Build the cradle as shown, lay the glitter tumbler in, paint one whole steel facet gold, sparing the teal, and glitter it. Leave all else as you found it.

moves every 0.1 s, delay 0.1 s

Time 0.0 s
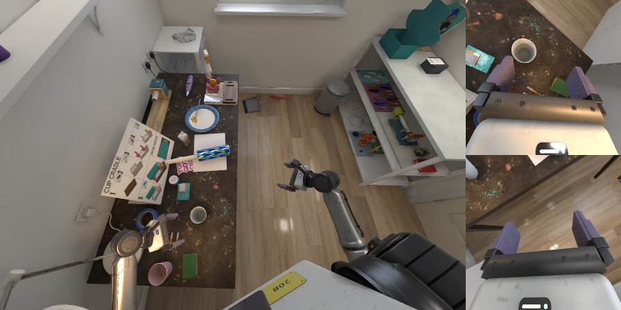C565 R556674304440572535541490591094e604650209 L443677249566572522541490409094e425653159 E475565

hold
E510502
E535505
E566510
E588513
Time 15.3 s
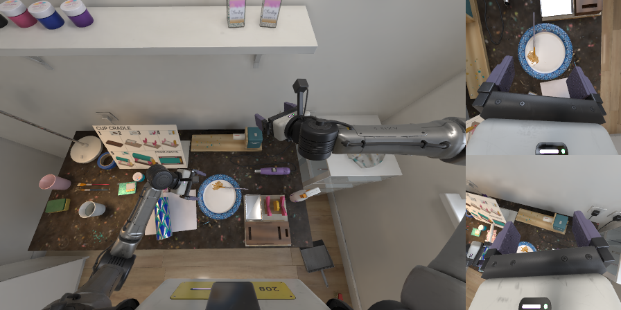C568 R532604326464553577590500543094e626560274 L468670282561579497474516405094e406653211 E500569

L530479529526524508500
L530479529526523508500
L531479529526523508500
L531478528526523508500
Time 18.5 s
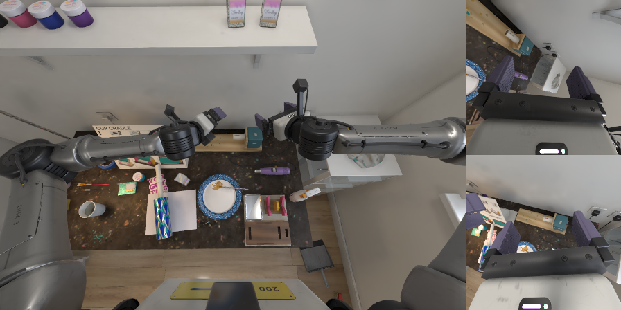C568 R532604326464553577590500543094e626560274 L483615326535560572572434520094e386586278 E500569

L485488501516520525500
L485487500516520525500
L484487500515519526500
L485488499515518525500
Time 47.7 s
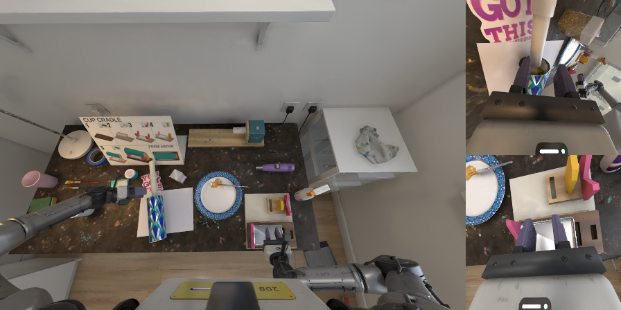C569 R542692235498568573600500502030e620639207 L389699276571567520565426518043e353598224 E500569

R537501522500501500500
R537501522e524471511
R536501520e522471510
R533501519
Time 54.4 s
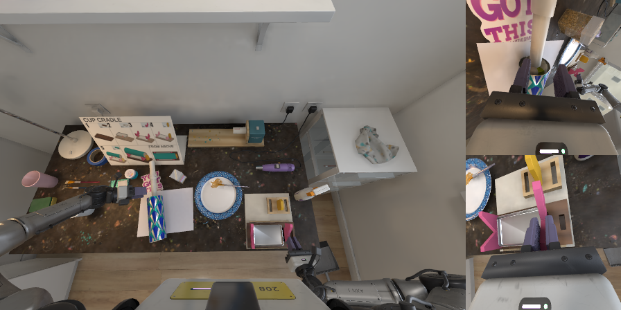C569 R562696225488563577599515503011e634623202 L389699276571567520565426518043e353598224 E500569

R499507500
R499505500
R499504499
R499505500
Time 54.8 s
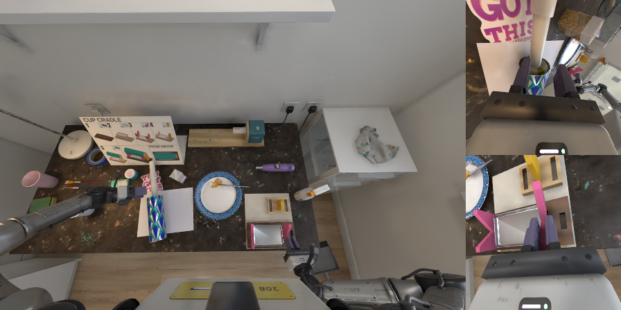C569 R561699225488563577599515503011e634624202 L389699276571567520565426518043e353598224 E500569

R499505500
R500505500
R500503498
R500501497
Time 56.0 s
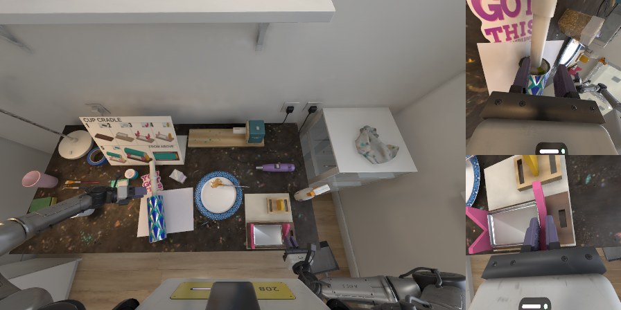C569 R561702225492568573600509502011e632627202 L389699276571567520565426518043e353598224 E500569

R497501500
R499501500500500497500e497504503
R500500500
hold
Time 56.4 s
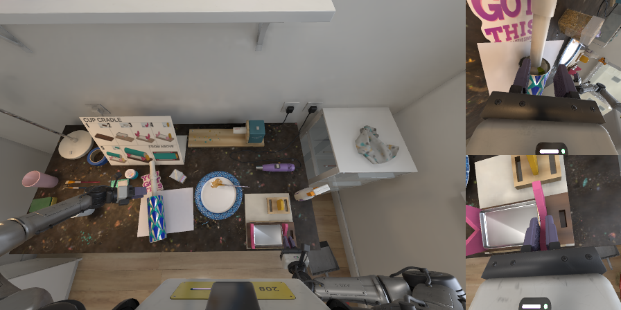C569 R560702225498568573600500502011e630629203 L389699276571567520565426518043e353598224 E500569

R500500500
R500503500
R500505500
R499505500
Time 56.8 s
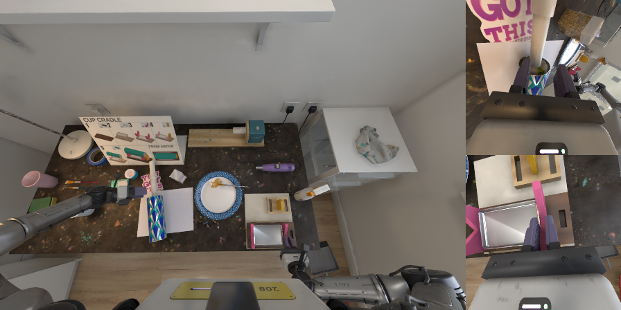C569 R560703225498568573600500502011e629630203 L389699276571567520565426518043e353598224 E500569

R500504500
R500503500
hold
hold
R500501500500500500519
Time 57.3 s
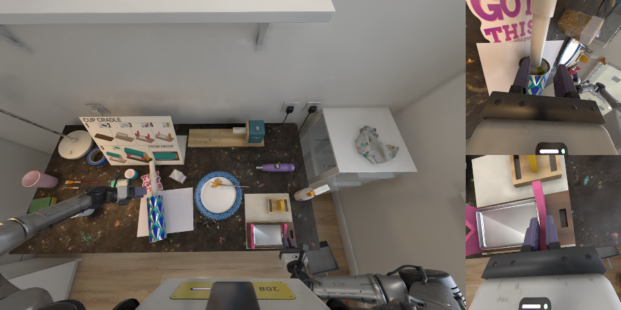C569 R560704225498568574600500502011e629630203 L389699276571567520565426518043e353598224 E500569

hold
hold
hold
hold
hold
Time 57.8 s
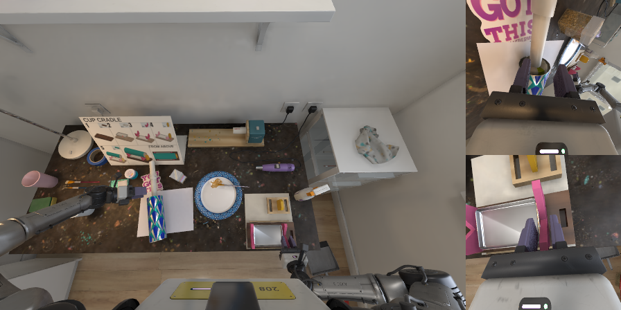C569 R560704225498568573600500502029e629630203 L389699276571567520565426518043e353598224 E500569

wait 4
R500497500
R500492499
R500484497
R501478497
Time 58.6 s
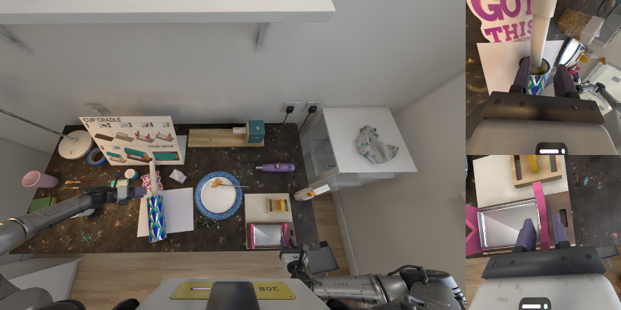C569 R560703225498568573600500502030e629629202 L389699276571567520565426518043e353598224 E500569

R500476500
R499477506500500500497
R498483519501500500500
R498489532502500500500
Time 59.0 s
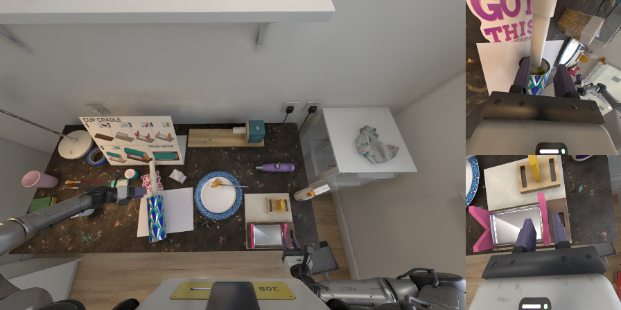C569 R560694225498568573600500502030e632626202 L389699276571567520565426518043e353598224 E500569

R497494543
R496496546502500500500e499502522
R496497546503501500500e497503523
R496497542
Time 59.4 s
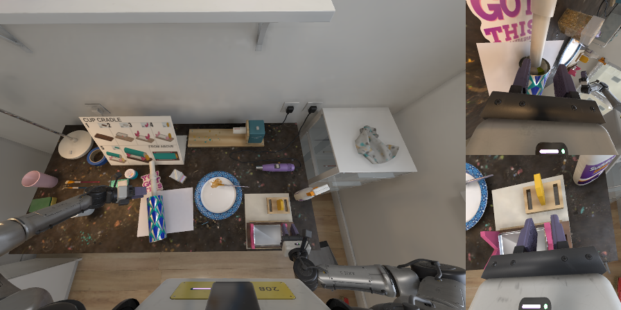C569 R558690240498566575600500502027e633625209 L389699276571567520565426518043e353598224 E500569

R497498531501500500500
R498499519
R499499509
R500499504
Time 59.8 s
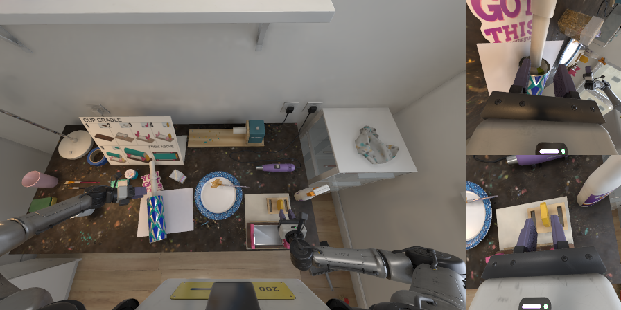C568 R554689252499565576600500501027e628626212 L387699275572567519565426518043e350598223 E500569

hold
R500500500
hold
hold
hold
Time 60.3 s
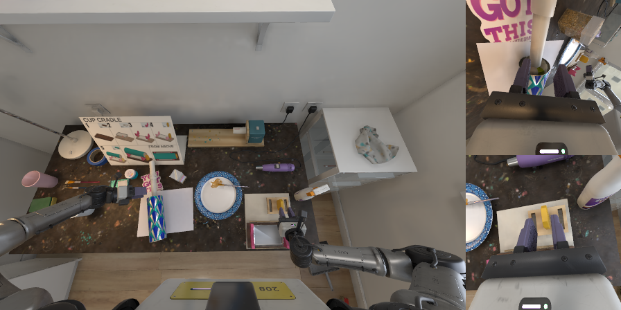C569 R557689255499565576600500502027e632626215 L389699276571567520565426518043e353598224 E500569

R500503502
R500506504
R500510508501500500500
R500514510
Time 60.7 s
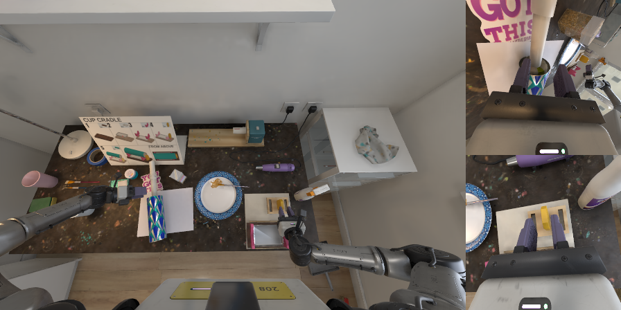C569 R557691256499565576600500502027e631626216 L389699276571567520565426518043e353598224 E500569

R500516512500499500500
R500517513
R501517513
R500516511
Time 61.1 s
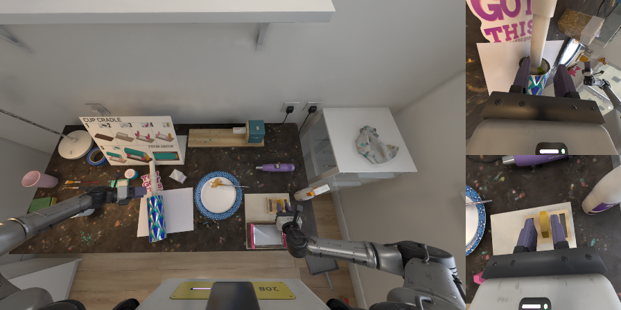C569 R557698261498564577600500503027e629629217 L389699276571567520565426518043e353598224 E500569

R500512508
R500508505
R501504503
hold
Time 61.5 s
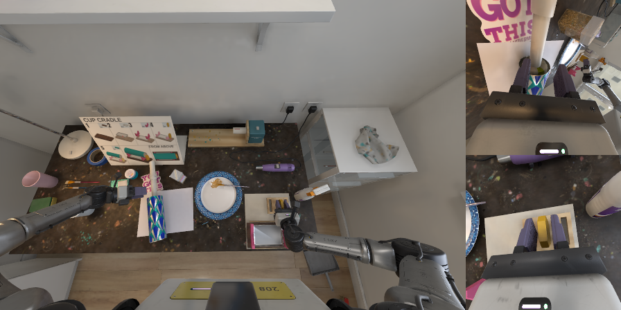C569 R557703264498564577600500503027e627631219 L389699276571567520565426518043e353598224 E500569

R500500500
R500500500500500500473
hold
R500500500
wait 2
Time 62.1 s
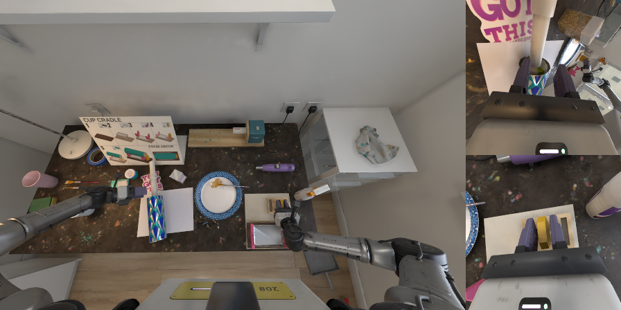C569 R557703264498564577600500503015e627631219 L389699276571567520565426518043e353598224 E500569

hold
hold
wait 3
R500497500
R500494500
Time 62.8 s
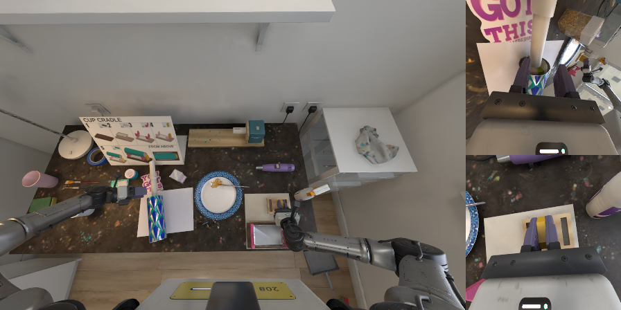C569 R557703264498564577600500503011e627631219 L389699276571567520565426518043e353598224 E500569

R500490500
R500487500
R500485500
R500484500
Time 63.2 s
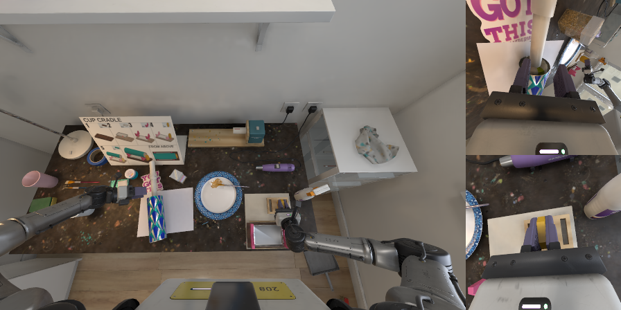C569 R557698264498564577600500503011e629629219 L389699276571567520565426518043e353598224 E500569

R501487499501500500500
R504490498501500501500
R514491492501500503500
R524490486502500504500
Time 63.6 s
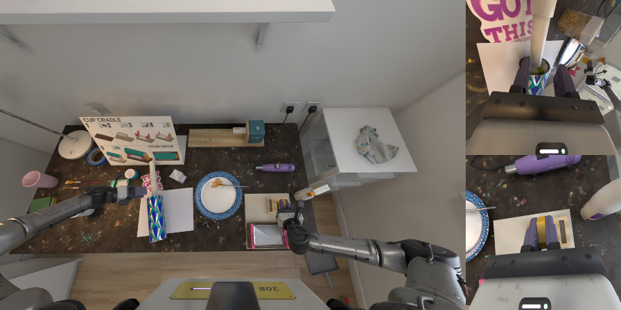C569 R558693264497564577600501503011e632625218 L389699276571567520565426518043e353598224 E500569

R528491477503500505500
R524495471503500505500
R516498467503500504500e511484487
R509500466502500504500
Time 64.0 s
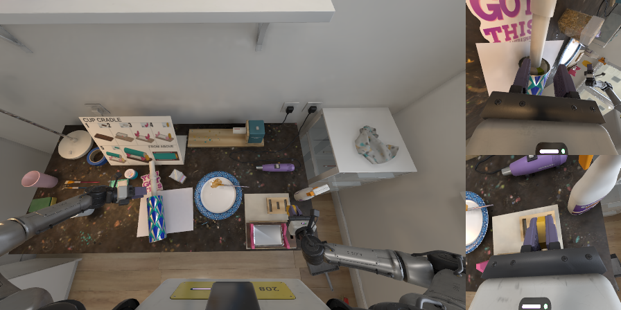C569 R567690256494561579600507503011e638617212 L389699276571567520565426518043e353598224 E500569

R505501466502501504500
R505501465502501503500
R504501466502500503500
R504501469501500503500
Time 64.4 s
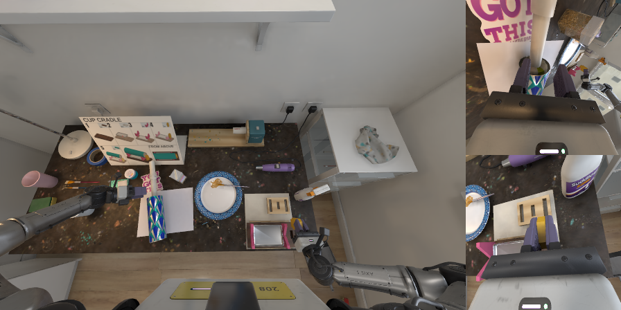C569 R571690241491558581599512502011e640614207 L389699275571567520565426518043e353598224 E500569

R503501477501500503500
R502500486
R501500493
hold
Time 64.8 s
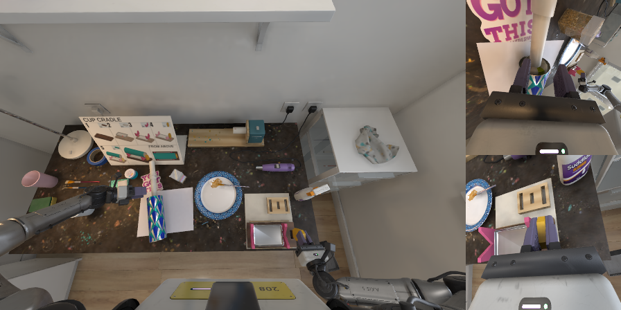C569 R572690231489556582599516503011e640613203 L389699275571567520565426518043e353598224 E500569

hold
hold
R500500500
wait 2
R500502500
R499504500
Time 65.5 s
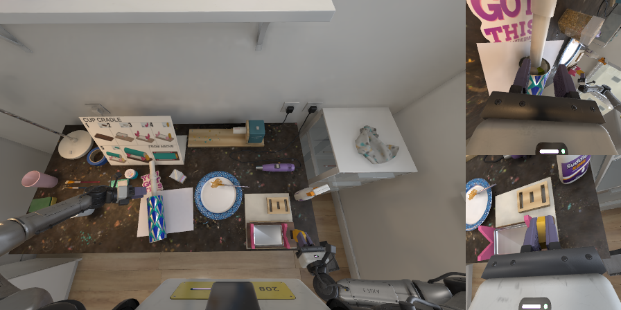C569 R572690230489556582599516503011e640613203 L389699276571567520565426518043e353598224 E500569

R498507500
R498508500
R499507500499500500500
R499505500
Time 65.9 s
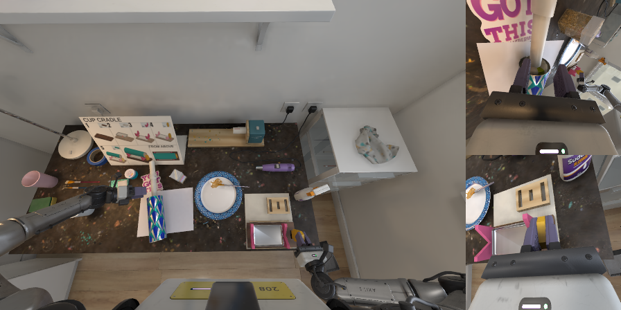C569 R571693230489557582599516502011e639615203 L389699276571567520565426518043e353598224 E500569

R499505500
R499506500
R499505499
R500504499
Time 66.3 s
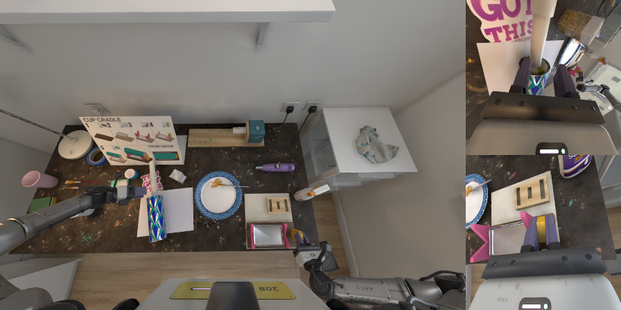C569 R571696230489557581599516502011e638617203 L389699276571567520565426518043e353598224 E500569

R500503498
R500502498499500500500
R500501500495500500500
R500501503492500500500
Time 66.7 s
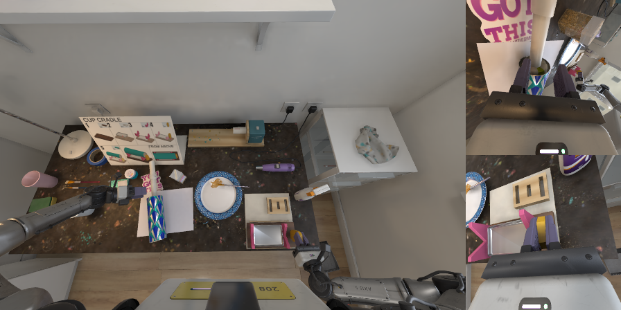C569 R571696230489558581599516502011e638617202 L389699276571567520565426518043e353598224 E500569

R502501504493499500500
R502501503497499499500
R500501501500500496500
R497502501500500493500
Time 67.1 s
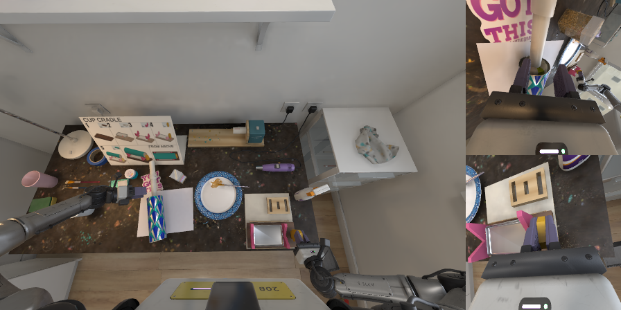C569 R571697231490564576599514502011e639616204 L389699276571567520565426518043e353598224 E500569

R495503500500500490500
R494502500500500489500
R495501499500500492500
hold
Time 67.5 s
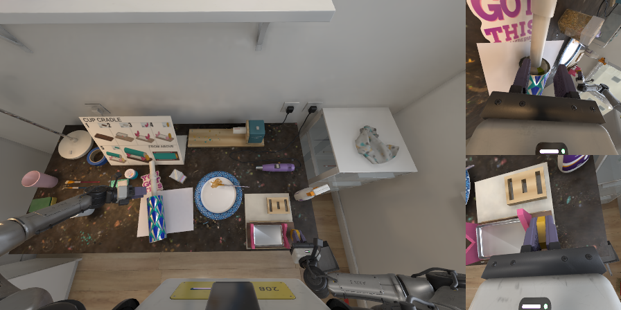C569 R569698231498565576600500502011e636621203 L389699275571567520565426518043e353598224 E500569

R500500500
hold
R500501500
R500503500
R499505500
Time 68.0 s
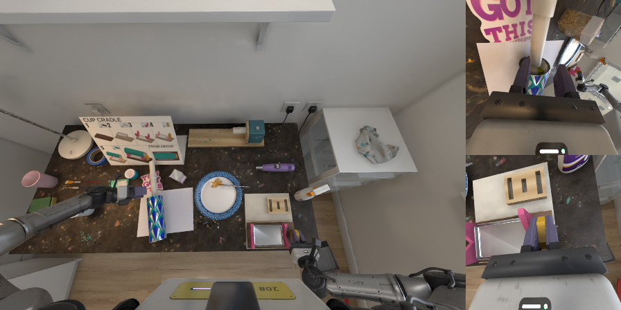C569 R569698231499565576600500502011e636621203 L389699276571567520565426518043e353598224 E500569

R499505500
R500504500
R500503500
hold
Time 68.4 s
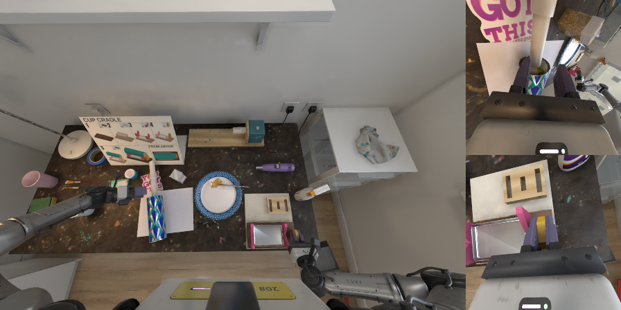C569 R569700231499565576600500502011e635622203 L389699276571567520565426518043e353598224 E500569

hold
hold
R500500500500500500517
hold
hold
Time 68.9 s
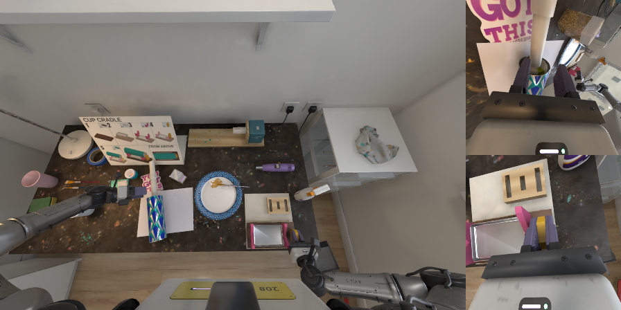C569 R569700231499565576600500502017e635622203 L389699276571567520565426518043e353598224 E500569

hold
hold
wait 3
R500496500e501499503 L501503500
R500491499e503496503 L503507501
